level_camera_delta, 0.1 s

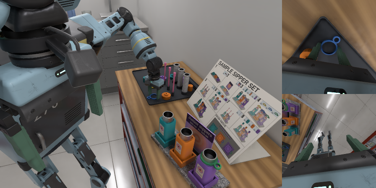R -113 200 193, 0 100 0, -48 0 -88, 110. L 65 640 900, 1 100 -1, -72 1 69, 53. Base. Camera 658, -1 57 82, 100 2 0

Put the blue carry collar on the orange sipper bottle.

L500494500500500500490 B500500500
